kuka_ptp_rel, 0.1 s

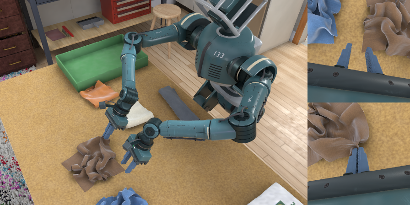R joints 91 10 -104 73 -120 62 77, 633 -6 41, 59 3 -81, -1 -100 -5, 2. L joints 99 37 -110 85 -105 51 54, 632 187 57, 52 -9 -85, -7 -100 6, 32. Torso joints 279. Base. Camera 871 787 999, -37 -62 -69, -86 51 1

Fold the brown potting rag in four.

R: PTP_REL {A1 -0.12, A2 0.86, A3 -0.22, A4 1.25, A5 -0.55, A6 -0.05, A7 0.63}
R: GRIP(3.9)
L: PTP_REL {A1 -0.45, A2 -1.07, A3 0.01, A4 -0.83, A5 -0.45, A6 0.07, A7 1.12}
